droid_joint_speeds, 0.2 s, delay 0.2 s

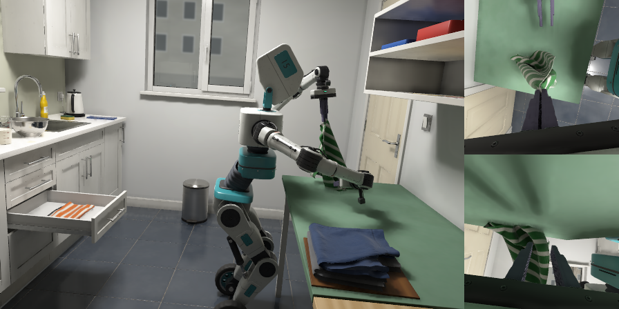R joints 72 60 -91 83 -22 69 -102, 452 -161 874, -12 93 -34, -99 -12 0, 40. L joints 132 29 -86 92 122 -104 -6, 399 101 1162, 16 -6 -98, -95 -26 -14, 2. Torso joints 286. Base. Camera -88 -1929 1353, 0 98 -20, 100 2 7

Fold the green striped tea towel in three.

[0.00, -0.01, 0.00, -0.02, 0.00, 0.01, 0.00, 0.69, -0.01, 0.00, -0.01, -0.01, -0.01, 0.00, -0.01, 0.97, 0.000, -0.136, 0.000, -0.01]
